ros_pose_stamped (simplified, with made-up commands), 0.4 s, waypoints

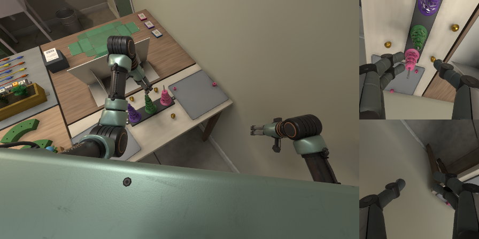R 401 -340 171, 30 0 -95, 0 100 0, 48, tips 0 -33 146, 12 32 146, -12 32 147. L 556 230 229, 9 -7 -99, 59 81 -1, 50, tips 0 34 146, 12 -33 147, -12 -33 147. Base. Camera 115 5 815, 43 5 -90, 10 -99 0
right_pose: {position: {x: 0.4014, y: -0.3402, z: 0.1709}, orientation: {x: -0.003, y: 0.988, z: 0.000, w: 0.154}}
right_gripper: {position: 0.0478}
right_thumb: {thumb_x: 0.0000, thumb_y: -0.0330, thumb_z: 0.1459}
right_index: {index_x: 0.0115, index_y: 0.0322, index_z: 0.1463}
right_middle: {middle_x: -0.0115, middle_y: 0.0318, middle_z: 0.1465}
left_pose: {position: {x: 0.5562, y: 0.2298, z: 0.2290}, orientation: {x: 0.310, y: 0.949, z: -0.021, w: 0.054}}
left_gripper: {position: 0.0499}
left_thumb: {thumb_x: 0.0000, thumb_y: 0.0342, thumb_z: 0.1458}
left_index: {index_x: 0.0115, index_y: -0.0328, index_z: 0.1466}
left_middle: {middle_x: -0.0115, middle_y: -0.0327, middle_z: 0.1466}
base: {forward: 0.0000, left: 0.0000, turn_left: 0.000}

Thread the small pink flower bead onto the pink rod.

right_pose: {position: {x: 0.4011, y: -0.3398, z: 0.1711}, orientation: {x: -0.003, y: 0.988, z: 0.000, w: 0.154}}
right_gripper: {position: 0.0484}
right_thumb: {thumb_x: 0.0000, thumb_y: -0.0326, thumb_z: 0.1460}
right_index: {index_x: 0.0115, index_y: 0.0320, index_z: 0.1472}
right_middle: {middle_x: -0.0115, middle_y: 0.0327, middle_z: 0.1464}
left_pose: {position: {x: 0.5564, y: 0.2299, z: 0.2287}, orientation: {x: 0.315, y: 0.947, z: -0.017, w: 0.054}}
left_gripper: {position: 0.0500}
left_thumb: {thumb_x: 0.0000, thumb_y: 0.0343, thumb_z: 0.1458}
left_index: {index_x: 0.0115, index_y: -0.0325, index_z: 0.1465}
left_middle: {middle_x: -0.0115, middle_y: -0.0325, middle_z: 0.1465}
base: {forward: 0.0000, left: -0.0017, turn_left: 0.051}
